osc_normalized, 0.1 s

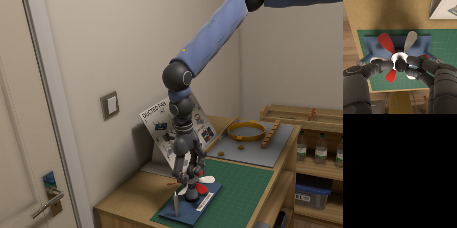R 758 -73 105, -1 -6 -100, -17 -98 6, 27, tips 0 -26 159, 15 24 160, -15 24 160. Base. Camera 359 820 705, 42 -84 -35, -91 -41 -10

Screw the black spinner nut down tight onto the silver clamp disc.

[-0.003, 0.000, 0.001, 0.003, -0.002, 0.308, 0.65, 0.000, 0.000, 0.000, 0.000, 0.000, 0.000, 0.000, 0.000, 0.000, 0.000, 0.000, 0.000]
